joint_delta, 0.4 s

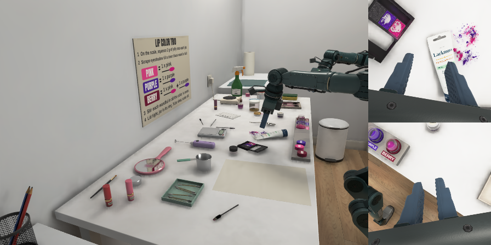R joints 83 74 -73 128 -90 65 10, 425 -211 142, 39 41 -82, 71 -71 -1, 18. L joints 95 44 -95 73 -85 74 29, 606 272 93, 24 -16 -96, 0 -99 16, 46. Torso joints 258. Base. Camera 467 1334 458, 41 -85 -32, -91 -42 -5

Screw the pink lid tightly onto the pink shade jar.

R500500500500500501501500 L526637466704487594991500 B500500500
